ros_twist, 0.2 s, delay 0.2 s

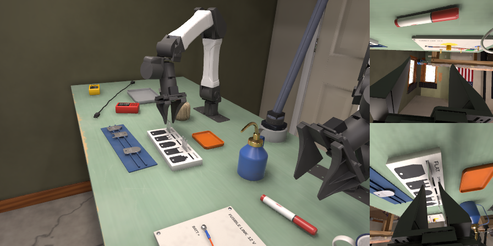R 340 -192 65, 5 38 -92, -99 14 0, 26. L 290 320 104, 77 -25 -59, 38 92 10, 75. Camera 748 534 423, -50 -76 -40, -84 54 3

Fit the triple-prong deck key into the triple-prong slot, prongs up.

right_twist: {linear: {x: 0.000, y: 0.195, z: -0.015}, angular: {x: -0.03, y: 0.12, z: 0.03}}
right_gripper: {position: 0.026}
left_twist: {linear: {x: 0.000, y: 0.000, z: 0.000}, angular: {x: 0.00, y: 0.00, z: 0.00}}
left_gripper: {position: 0.075}
